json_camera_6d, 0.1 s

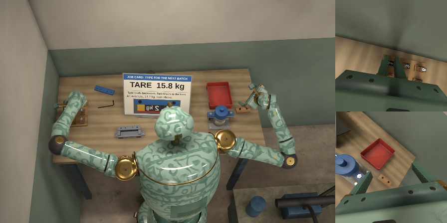R 418 -93 1958, -31 -23 92, 58 -82 -1, 110. L -572 33 2004, -57 45 69, -9 -87 49, 16. Base. Camera 1841, 2 -50 -87
{"right": {"position": [0.418, -0.093, 1.958], "rotation": [-0.756, -0.532, -0.383, 0.579, -0.816, -0.009], "gripper": 0.110}, "left": {"position": [-0.572, 0.033, 2.004], "rotation": [-0.815, -0.215, -0.538, -0.092, -0.869, 0.487], "gripper": 0.016}, "base": [0.000, 0.000, 0.000]}

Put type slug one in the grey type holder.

{"right": {"position": [0.419, -0.093, 1.958], "rotation": [-0.755, -0.532, -0.383, 0.579, -0.815, -0.009], "gripper": 0.110}, "left": {"position": [-0.544, 0.023, 1.978], "rotation": [-0.814, -0.216, -0.539, -0.093, -0.868, 0.488], "gripper": 0.009}, "base": [0.000, 0.000, 0.000]}
